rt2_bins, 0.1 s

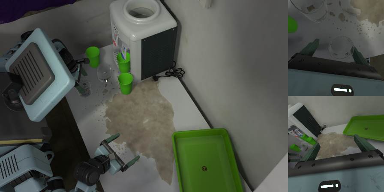R 485 -319 268, 87 34 -37, 30 -94 -16, 110. L 460 201 69, 29 -14 -95, -43 -90 0, 102. Camera 291 -871 1501, 24 50 -83, 91 -42 1

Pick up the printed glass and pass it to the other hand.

0 128 128 128 128 128 128 0 128 128 128 127 128 128 111
